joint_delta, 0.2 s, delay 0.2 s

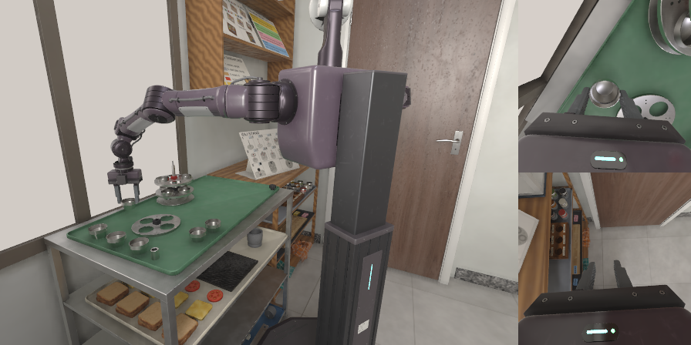R joints 108 77 -117 99 -73 -27 -15, 496 -517 171, 28 -41 -87, -82 -57 0, 34. L joints 90 49 -122 41 -67 24 -116, 544 545 71, 0 -1 -100, -40 -92 0, 55. Torso joints 754. Base. Camera -561 601 464, 83 -49 -27, -51 -86 1

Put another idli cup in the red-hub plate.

R500499500498501501500500 L596532567680397400674494 B500500500
